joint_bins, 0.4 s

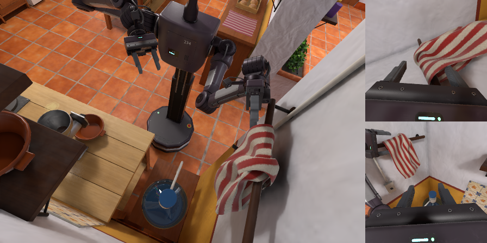R joints 124 53 -78 123 -47 -5 130, 491 0 714, 68 68 -26, 71 -71 1, 55. L joints 70 1 31 108 -68 -95 -75, 585 385 768, 96 24 -13, -22 38 -90, 90. Torso joints 915. Camera 923 222 1211, -49 -6 -87, -37 92 15

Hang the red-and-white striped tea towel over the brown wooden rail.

128 128 128 128 128 127 128 127 132 84 138 185 174 84 54 209 128
